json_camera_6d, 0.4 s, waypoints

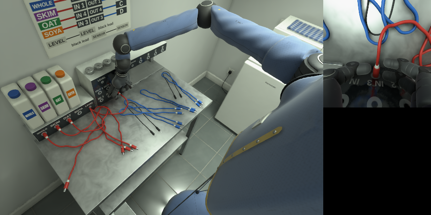R -254 -86 1137, -24 52 82, -64 55 -54, 24, tips 0 -24 159, 15 22 160, -15 23 160. Base. Camera 898, 10 -63 -77
{"arm": {"position": [-0.254, -0.086, 1.137], "rotation": [0.728, 0.653, -0.208, -0.643, 0.547, -0.536], "gripper": 0.024, "thumb": [0.000, -0.024, 0.159], "index": [0.015, 0.022, 0.160], "middle": [-0.015, 0.023, 0.160]}, "base": [0.000, 0.000, 0.000]}

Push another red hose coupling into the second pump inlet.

{"arm": {"position": [-0.240, -0.048, 1.056], "rotation": [0.875, 0.478, -0.073, -0.419, 0.675, -0.607], "gripper": 0.023, "thumb": [0.000, -0.024, 0.158], "index": [0.015, 0.023, 0.160], "middle": [-0.015, 0.023, 0.161]}, "base": [0.000, 0.000, 0.000]}
